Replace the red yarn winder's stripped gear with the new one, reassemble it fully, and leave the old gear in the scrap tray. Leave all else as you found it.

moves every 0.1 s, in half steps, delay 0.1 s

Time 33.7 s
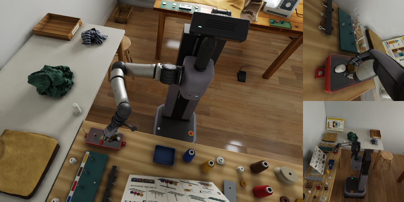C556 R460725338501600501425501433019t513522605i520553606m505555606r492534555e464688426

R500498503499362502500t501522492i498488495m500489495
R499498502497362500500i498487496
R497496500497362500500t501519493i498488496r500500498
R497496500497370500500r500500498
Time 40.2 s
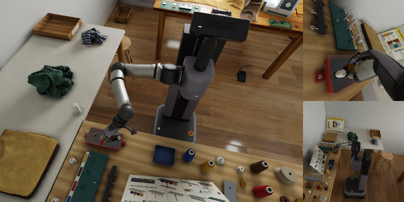C556 R460725338500600501415501448019t514523604i520555605m505556605r491534555e463686423

R500498503498366499500t500516495i499494499m500494498
R499496502497362500500t500517494i499493498m499492497r500500498
R497496500497362500500t500518493i498491497r500500498
R497496500497362500500m500491496r500500498
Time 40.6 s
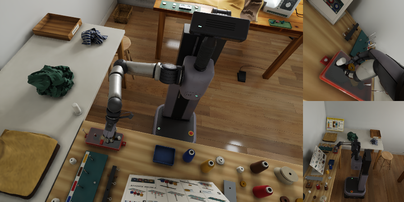C556 R460725338500600502477502403017t515526604i520555605m505556605r492534552e465691434

R498496499497370500500t500519493i499490497m500490496r500500498
R497496498496406499500i499490497r500500498
R500496497
R500496497t499519493r500501498
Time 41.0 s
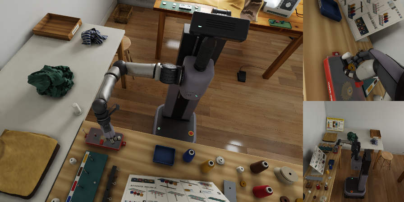C556 R460725339500600501543501410016t515526604i520554604m505555604r492534549e464690430

hold
hold
Rt499515495i499493498m500493498
R500496497500508500500t499505499i500498500m500498500
R500498497500546500500t500499500i500501500m500501500
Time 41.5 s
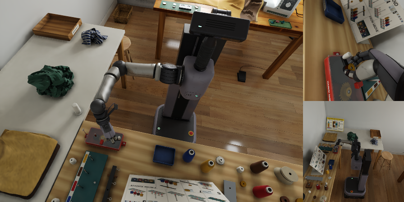C556 R460725339500600500546500411017t515526604i520554605m505555605r492535548e464689429

R501498498500588500500t500498500i500502500m500502500
R503498500500622500500i500502500m500502500
R504496498499634502500
R502496497497638500500
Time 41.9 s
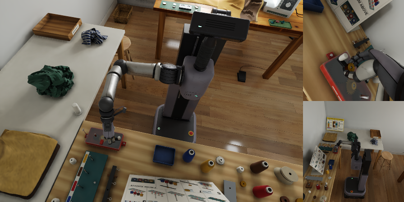C556 R460725339500600502497502400021t515523604i521557605m505558605r492535547e465692434

R501496496497638500500m500500499
R501498496497638500500m500499500
R501498496499630502500t498502500i499497500m500497500r500499508
R500496497498592503500i499496501
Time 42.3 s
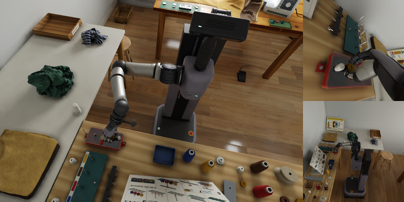C556 R460725338501600501425501434022t515523604i521557605m505558605r492535548e464689430

R500498500499540502500t498499500i499499500m500498500
R502498501500470500500t501508498i499498499m500498499r500500501
R502498501500414500500t502517495i499495498m500495498r500500498
R502498501500380500500t503522492i499491497m500492496
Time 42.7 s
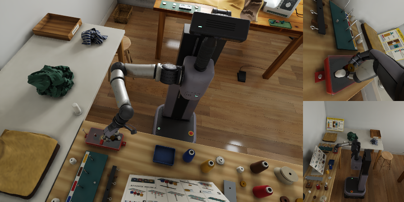C556 R460725338500600501415501447019t513523604i519555605m505556605r492534555e463686423

R500498503498366499500t502520493m500492497r500500498
R500498500498364499500t502520493i499490497m500491497r500500498
R500498500497362500500r500500498
R500496500497362500500r500500498
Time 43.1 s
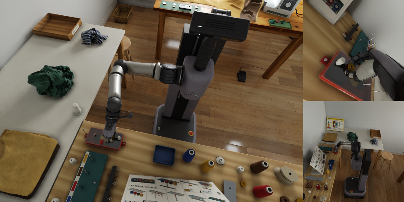C556 R460725338501600501477502403017t514525604i520555605m505555604r492534552e465692434

R498496499497370500500t501515495i499492498m500493498
R501496498497408500500t500505498i500497499m500498499r500500501
R501496498497460500500t500499500i500501500m500501500
R503498500499530502500t499498500i500502500m500503500
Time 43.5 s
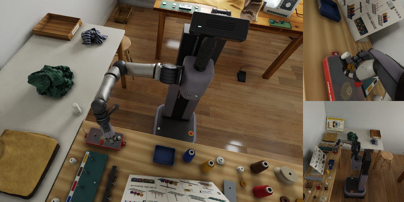C556 R459725338501600500543500410019t515524604i520556605m505555605r492534551e464690430

R504498501502586501500m500503500
R506498499502620501500i500501500e507510540
R504498498499632502500m499500500
R502498497499636502500t500498500m500500501r500500501
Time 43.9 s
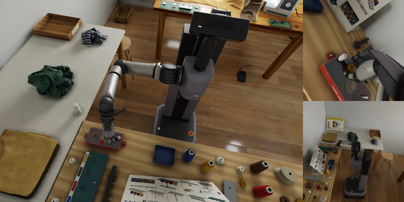C556 R459725338500600502497502400022t514523604i520558605m505558605r492534552e465692434

R502498497497638500500t499498500
R501496496497638500500m501500500r500500501
R501496496496632502500t499503501i500496500m500496500r500500503
R501496496498592503500m500495500
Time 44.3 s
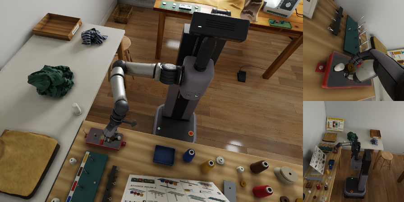C556 R460725338501600501425501433024t513521604i520558605m505558605r492534553e464689430

R501498498499542502500t499504500i500496500m500496500
R502500501500470500500t500504499i499499500m500498499
R502500504501414498500t502512496i499496498m500495497r500500498
R502498504500378500500t502519493i499493497m500492496
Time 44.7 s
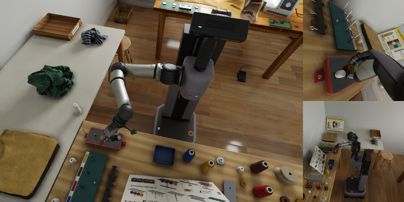C556 R460725338500600500415500447019t513523605i520554605m505556605r492534555e463686423

R500498503500366500500t501519493i499492497m500491496r500500497
R500496500497364500500i499491497m500490496
R500496500497364500500r500500498
R499496502496362499500r500500498
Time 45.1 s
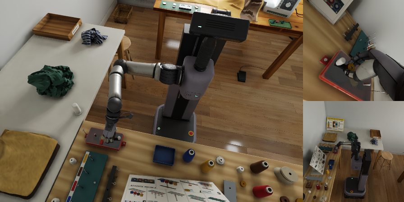C556 R460725338500600502477502403016t515526604i520554604m505555605r492534552e465691434

R498496499498370499500t499513495i499494498m500492497
R498496499497408500500t500504499i499498500m500497499r500500501
R501496498497460500500t500499500i500501500m500501500
R501496498500530500500t499498500i500502500m500502500
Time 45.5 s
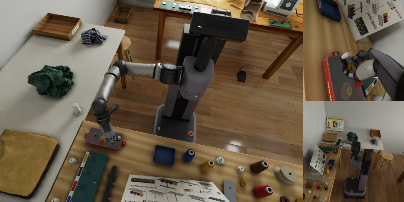C556 R459725338500600500543500410017t516525604i520554605m505555605r492534552e464690430

R503498500500586500500i500502500m500503500
R503498500500620500500
R503498500499634502500
R502496497498636499500
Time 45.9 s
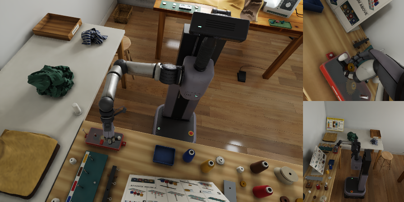C556 R459725338500600501497501400022t514523604i520557605m505558605r492534552e465691434

R502496497497638500500m500499500
R501496496497638500500
R501498496499632502500t498502501i500497501m500497501r500500503
R501498496499592502500t498498501i500501501m500496501
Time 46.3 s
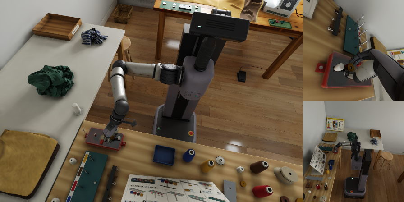C556 R460724338501600501425501434022t514523604i520557605m505558605r492534552e464689430

R501498498499542502500t499502500i499500500m500499500
R502498501500470500500t501511497i499496498m500496498r500500499
R502498504500414500500t502519494i499491497m499493496r500500497
R500498503500378500500t502520493i499491497m499491496
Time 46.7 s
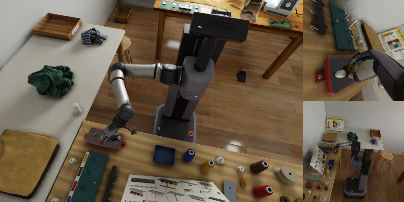C556 R460724338500600501415501448018t514525604i519554605m505556605r492534554e463686423

R500498503497366500500t500520493i499490498m500489496r500500498
R499496502497362500500t499519493i499490497m500489496r500500498
R499496502497362500500r500500498
R497496500497362500500r500500498
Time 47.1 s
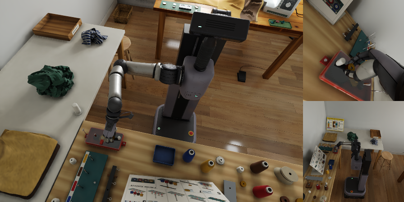C556 R460725338500600502477502403016t514526604i520554605m505555605r492534551e465691434

R497496500496370499500
R498496499496406499500r500500498
hold
R500496497
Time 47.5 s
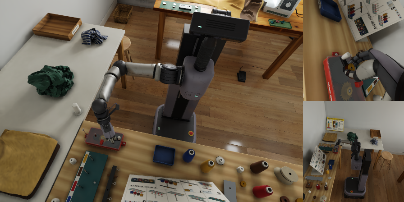C556 R460724338500600500543500410015t514526604i520553605m505555605r492534549e464690430

Rt499519493r500501499
hold
Rt499514495i499493498m500492497
Rt500505498i500498499m500497499
R500496497500508500500t500499500i500501500m500501500r500499501
R498498499500546500500t500498500i500502500m500502500
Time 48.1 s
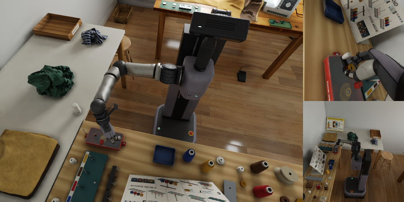C556 R460724338500600500546500411017t514525604i521554605m505555605r492535548e464689429

R501498498500588500500t500498500i500503500m500503500
R503498500500620500500m500503500
R504496498499632502500t500499500
R502496497497638500500i499501500m499500500
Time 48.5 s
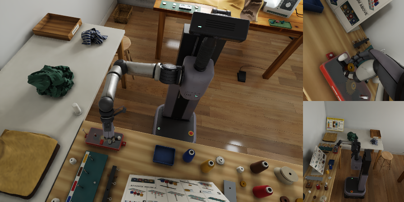C556 R459724338500600502497502400023t514523604i521557605m505559605r492534549e465691433

R502498497497638500500t500498500m500499500
R501496496497638500500t499498500r500500503
R500498497499630502500t498503500i500498500m501496500r500500507
R500498497499592502500i500497500m500495500
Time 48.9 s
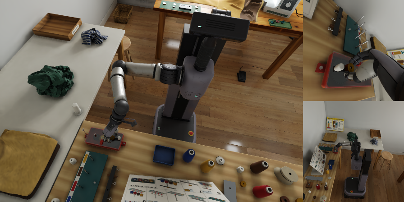C556 R460724338501600501425501433024t514521604i520558605m505558605r492534550e464689430

R501498498499542502500
R502498501499472502500t500499500i500499501m500499500
R502498501500414500500t501508498i500499500m500497498r500500499
R500498503500378500500t502517495i499495498m500493497r500500497e508530577
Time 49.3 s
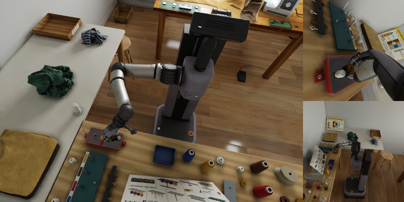C556 R460724338500600501415500448021t513522604i520555605m505555605r492534556e463686423

R500498503498366499500t502522492i499491497m499490496
R499496502497364500500r500500498
R500496500497364500500t500520493m500488496r500500498
R498496499497364500500t500519493i499491497r500500498
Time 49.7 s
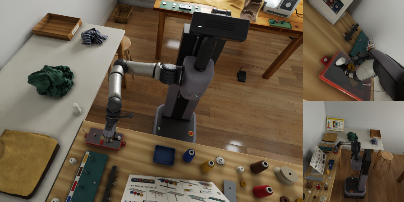C556 R460725338500600501477501403016t514526604i520555605m504555605r492534553e465691434

R498496499497370500500t500514495i499493498m500491497
R500496497497408500500t500505499i499498500m499497499r500500501
R501496498498458499500t500499500i500501500m499501500
R501496498500530500500t500499500i500502500m499503500
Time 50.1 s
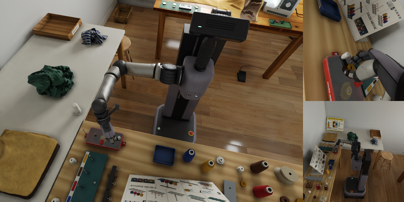C556 R459724338500600500543500410018t515524604i520555605m505555605r492534552e464689430

R503498500500586500500t499499500i500502500
R503498500500622500500
R504498498500632500500i500501500
R504498498498636499500
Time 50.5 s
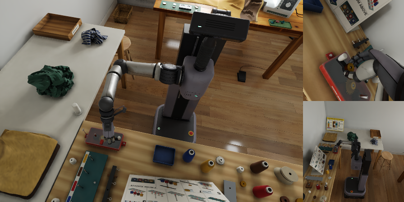C556 R459724338500600501497501400022t514523604i520557605m504558605r492534552e465691434

R502498497497638500500
R501496496497638500500
R501496496499632502500t498503500i500497500m501496500r500500503
R501496496499592502500i500496500
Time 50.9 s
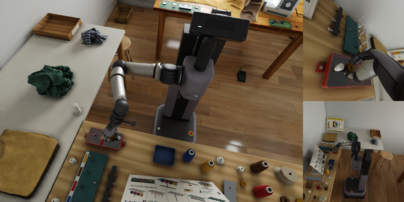C556 R460724338501600501425501434022t514523604i520558605m504558605r492534553e464689430

R501498498499542502500t499499500
R500498500499470502500t501508498i499498499m500497498
R500498503500414500500t503517495i499496499m500494497r500500497
R500498503500378500500t503524492i499492498m500491496
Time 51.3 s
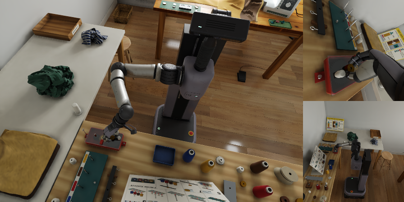C556 R460724338500600500415500447019t513523604i520555605m505555605r492534555e463686423

R500498503500366500500t502522492i499492497
R500498500497364500500t501521492i498489496m500490496r500500498
R500498500497364500500r500500498
R500498500497364500500i498489497r500500498
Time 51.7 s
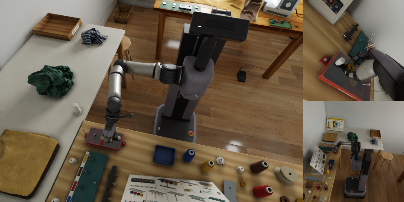C556 R460724338501600501477501403017t514526604i520555605m505555605r492534552e465691434

R500496500497370500500t501516495i499492498m500492497
R501496498497408500500t500505498i500497499m500497499r500500501
R501496498497458500500t500499500i500501500m500501500
R503498500499530502500t499498500i500502500m500502500
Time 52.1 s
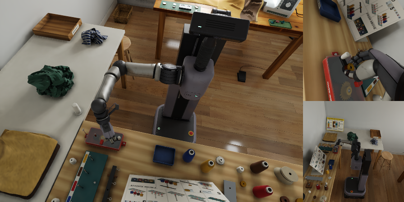C556 R459724338500600500543500410018t515525604i520556605m505555605r492534551e464690430

R503498500502584501500t499498500i500503500m500503500
R504498501502620501500i500502500
R504498498500634500500i500499500
R505498496497638500500t500498500i500499500r500500501
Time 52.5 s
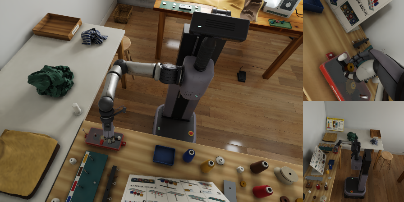C556 R459724339500600502497502400023t514522604i520559605m505558605r492534552e465691434

R504496495497638500500
R501496496499638502500
R500496497499630502500t499503500i500497500m500496500r500500503
R500496497498592503500t499504500i500496500m500495500
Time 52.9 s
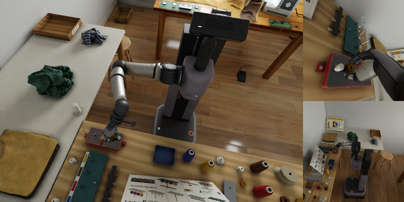C556 R460724338501600501425501434025t513521604i520558605m505558605r492534553e464689430

R501498498499542502500t499504500
R502500501500470500500t500504499i499499500m500498499
R502500501500414500500t502513496i499496498m500495497r500500498
R500498503498378499500t503521493i499492497m500491496e508530577
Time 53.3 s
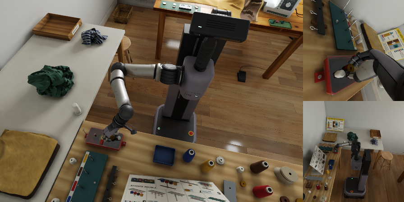C556 R460724338500600501415501447019t513523604i520555605m505556605r492534555e463686423

R500498503498366499500r500500498
R499496502497364500500t500519493i499491498m500490496r500500498
R499496502497364500500m500489496r500500498
R497496500497362500500t499518493r500500498
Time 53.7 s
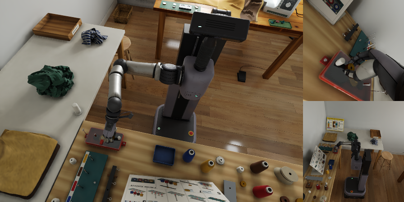C556 R460724338500600502477502403016t515526604i520554605m505555605r492534552e465691434

R498496499497370500500r500500498
R500496497496406499500
Rt498518493m499489496r500500498
hold
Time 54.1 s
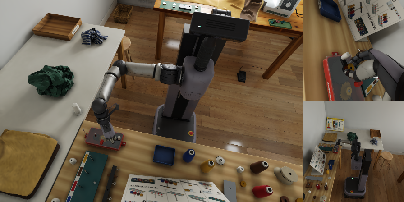C556 R459724338500600500544500410016t515526604i520553605m506555605r492534550e464689430

hold
Rr500501498
Rt498514495i499494498m500492497r500501499
Rt499505498i500498499m500497499r500500501
R500496500500508500500t500499500i500501500m500501500r500499501
R500498500502546501500t500498500i500502500m500502500
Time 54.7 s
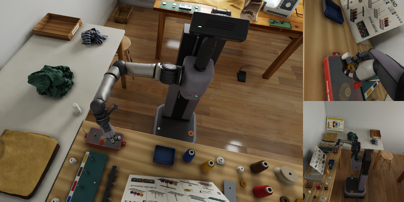C556 R460724338500600500546500411016t515525604i520553605m505555605r492535548e464689429

R501498498502590501500t500497500i500503500m500503500
R503498500500622500500t500498500m500502500
R504498498498632499500
R504496498497636500500
